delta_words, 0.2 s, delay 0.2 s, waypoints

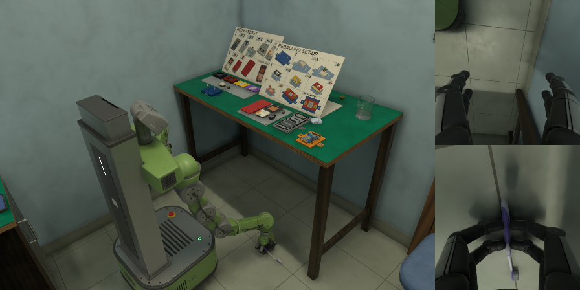R 161 1583 1270, 0 100 -1, 86 0 51, 5, tips 18 -11 129, 18 10 129, -18 10 130, -18 -11 130. L -425 1228 1717, 0 100 0, -67 0 74, 126, tips 18 74 147, 18 -74 147, -18 -74 147, -18 74 147. Base. Camera 1585, -4 54 84, 100 8 0

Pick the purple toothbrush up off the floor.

R up 30 tipnear 1 close 5t500503498i500494496m500492496r500507496 L right 0 B500500500
